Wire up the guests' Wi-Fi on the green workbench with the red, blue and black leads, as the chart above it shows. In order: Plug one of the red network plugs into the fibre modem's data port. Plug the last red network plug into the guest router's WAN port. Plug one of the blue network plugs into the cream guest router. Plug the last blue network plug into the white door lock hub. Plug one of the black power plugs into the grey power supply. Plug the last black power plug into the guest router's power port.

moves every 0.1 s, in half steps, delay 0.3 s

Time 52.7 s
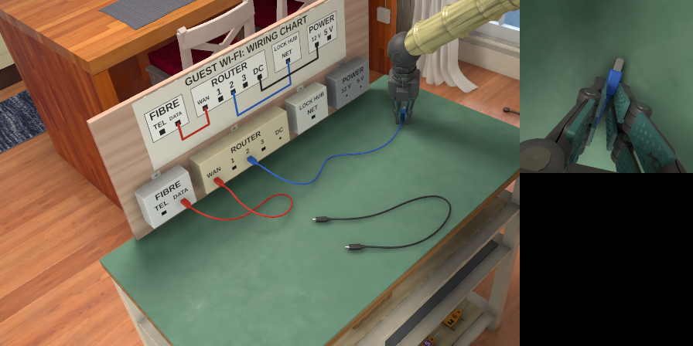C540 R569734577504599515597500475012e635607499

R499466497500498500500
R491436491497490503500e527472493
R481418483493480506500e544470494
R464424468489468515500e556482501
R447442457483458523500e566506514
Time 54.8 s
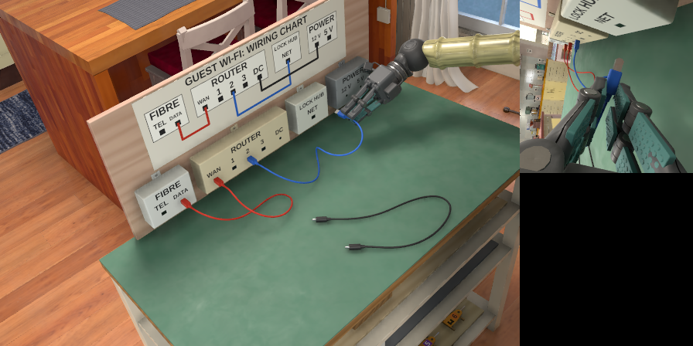C540 R530715556420536452531593520012e669665512

R469526497485498524500
R477520496487500518500
R488510497493502510500
hold
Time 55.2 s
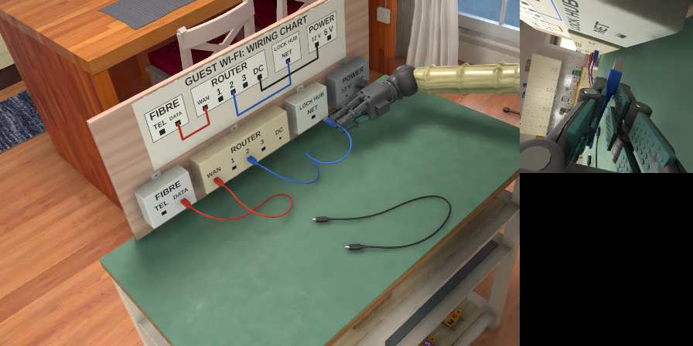C540 R522721556415511448509599507012e660683511

hold
R500500500500500500500
hold
R496496500
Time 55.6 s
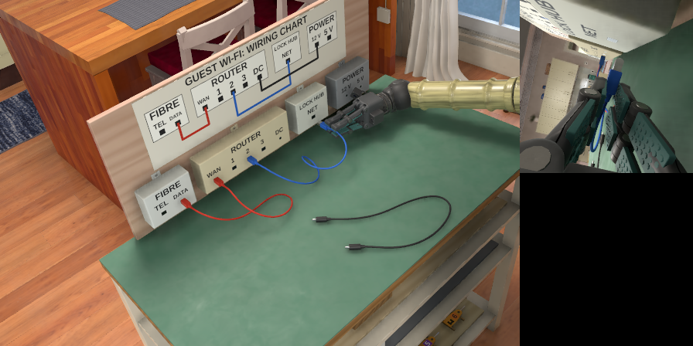C540 R519723556415501448500600501012e656690509

R493492501500498500500
R494490504
R494490504499498502500
R494490504
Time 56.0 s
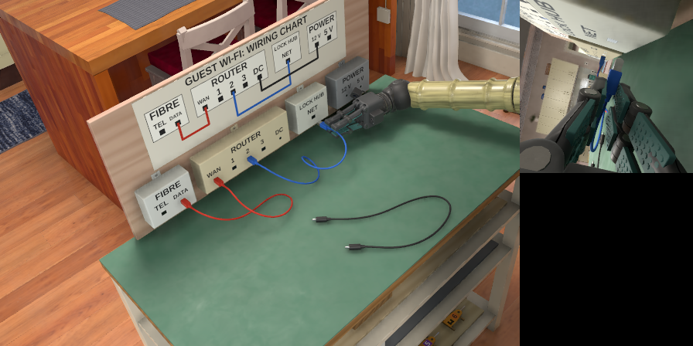C540 R519723556415500448500600501012e655690509

R491492505
R491494505
R493494506
R494496508
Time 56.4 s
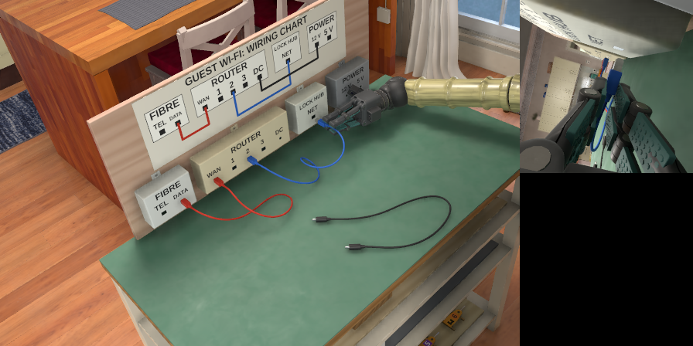C540 R518721557415499447499600501012e652690509

R492498507
R490500507
R490500507
R489500510
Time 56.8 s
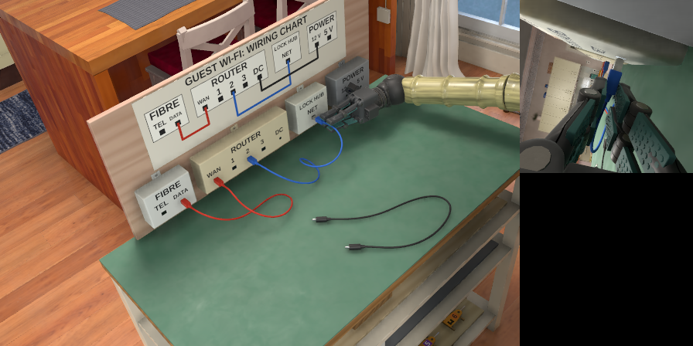C540 R516720558415499447499600501012e649689509

R488500512
R488500512
R485498513
R482500516
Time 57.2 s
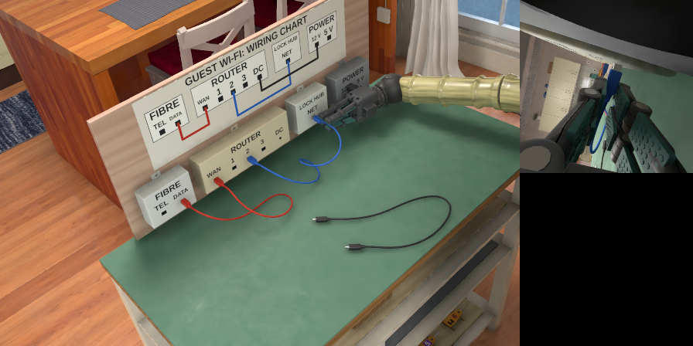C540 R515720560416499446499600501012e645689508

R499500497500502500500
hold
hold
hold
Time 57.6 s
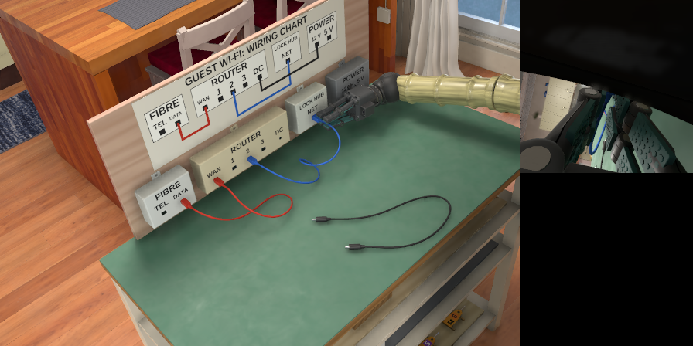C540 R514720561416499445499600501012e641690508

R502500496
hold
R502500495500500500500
R503500493
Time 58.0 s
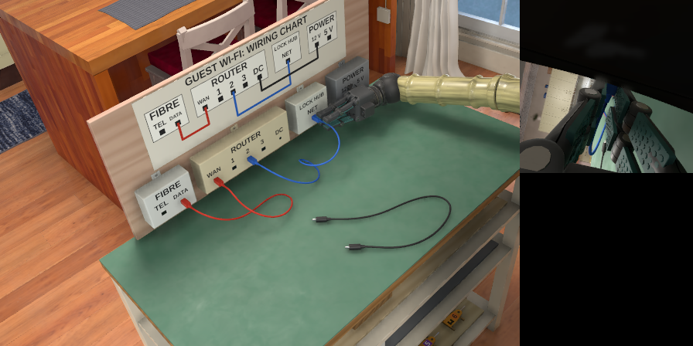C540 R514720561415499447499600501012e644689508

hold
R503498493
hold
hold
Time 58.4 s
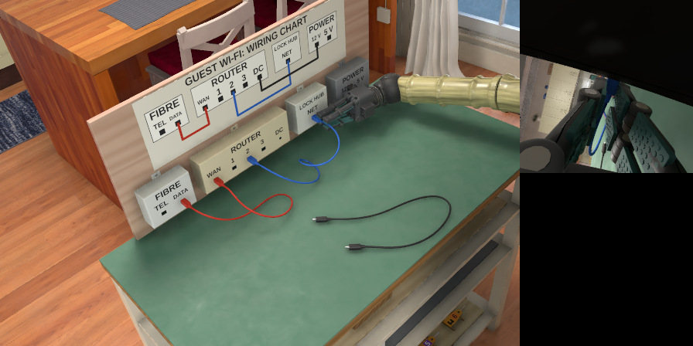C540 R514720561415499447499600501012e645689508

R501498498500500500500
hold
hold
hold
R500500500
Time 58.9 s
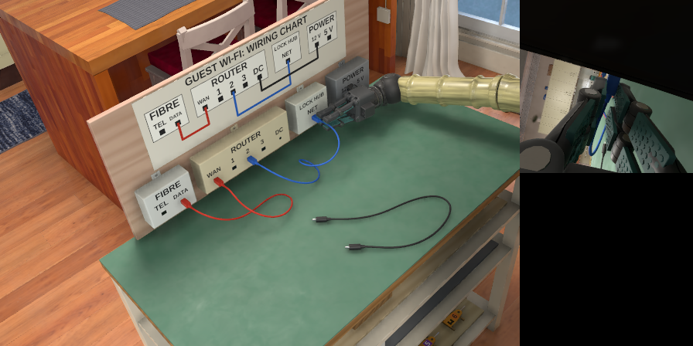C540 R514720561415499448499600500012e645689508

hold
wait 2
R501498498500500500520
R503500497
R504500495
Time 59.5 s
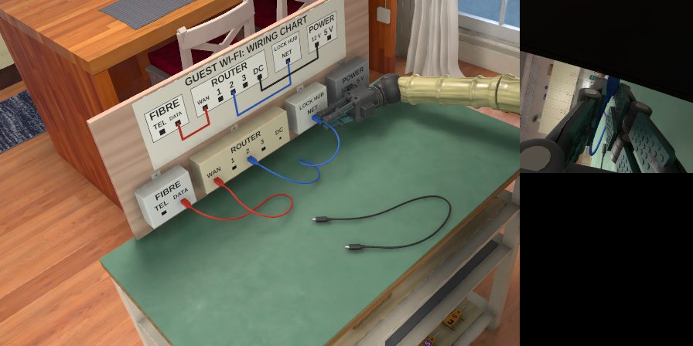C540 R514720561415499447499600500012e645689508

R504500495502498501500
hold
hold
R502498501
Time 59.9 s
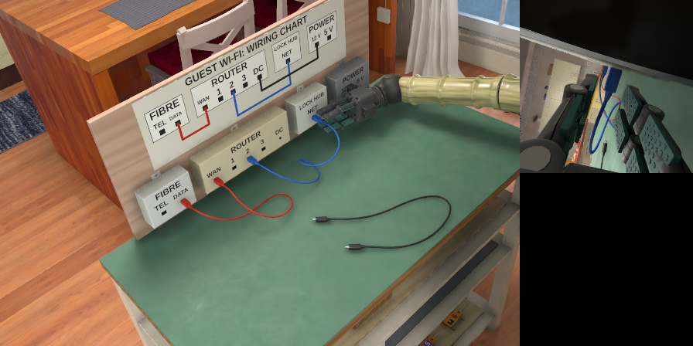C540 R515720560415499447499600501032e646689508

R511498505
R527496508501500498500
R551486499507502490500
R567472488516502479500
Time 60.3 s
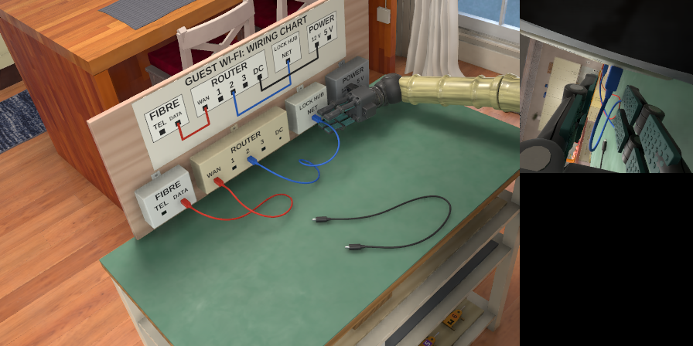C540 R515720560416499447498600501032e646689508

R558458469525500468500
R529452450531498459500
R483456440533498456500
R449462438536498455500e474362499
